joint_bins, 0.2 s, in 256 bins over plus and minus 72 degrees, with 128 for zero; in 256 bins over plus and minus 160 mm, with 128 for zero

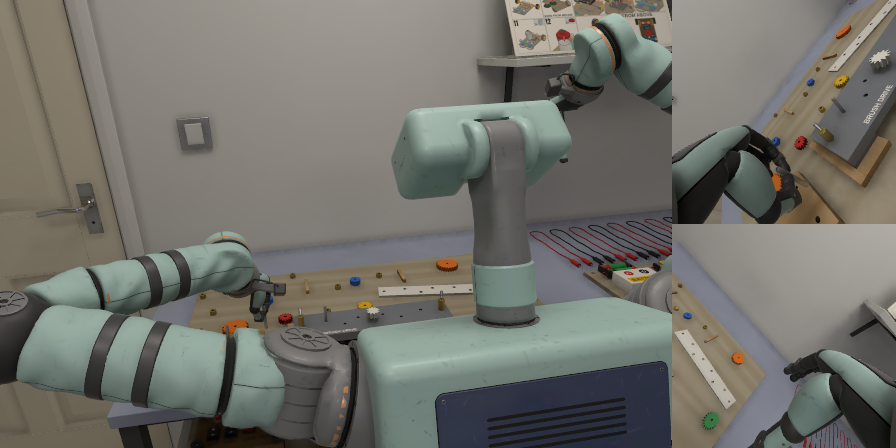R joints 144 89 -74 106 -120 123 -173, 460 -256 1188, 0 0 -100, 100 0 0, 81, tips 13 -10 103, 18 89 104, 3 90 105. L joints 96 116 -72 143 91 -58 67, 445 288 929, 9 -2 -100, -97 21 -9, 0, tips 15 -31 90, 16 -45 91, 5 -37 55. Torso joints 125. Base. Camera -299 228 1382, 93 -11 -36, -14 -99 -6

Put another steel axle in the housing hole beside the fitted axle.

129 128 128 128 128 129 128 255 128 128 128 128 128 128 128 128 128 128 118 136 130 130 113 146 0 128 128 128 128 128 128 128 128 128 127 128 128 128
